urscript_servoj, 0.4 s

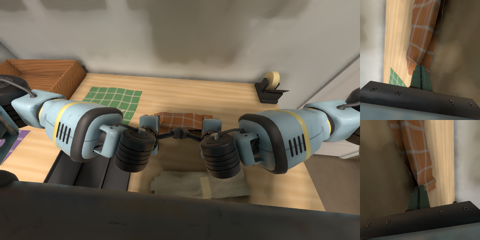R joints 116 24 -106 133 31 -97 20, 455 -65 24, 71 1 -70, 70 2 71, 2. L joints 113 33 -104 138 29 -98 18, 449 112 25, 70 2 -71, -71 -2 -70, 2. Torso joints 339. Base. Head 5 55. Camera 208 6 428, 57 5 -82, 9 -100 0
servoj([2.0172, 0.4170, -1.8437, 2.3163, 0.5429, -1.6953, 0.3568]) # right
rq_move(250) # right
servoj([1.9775, 0.5695, -1.8166, 2.4096, 0.5101, -1.7101, 0.3206]) # left
rq_move(250) # left
set_torso([0.339])
set_base([0.000, 0.000, 0.0000])
set_head([0.0873, 0.9605])

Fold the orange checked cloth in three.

servoj([2.0252, 0.4202, -1.8324, 2.3116, 0.5559, -1.6901, 0.3464]) # right
rq_move(222) # right
servoj([1.9876, 0.5742, -1.8043, 2.4027, 0.5266, -1.7018, 0.3080]) # left
rq_move(220) # left
set_base([0.000, 0.000, 0.0001])
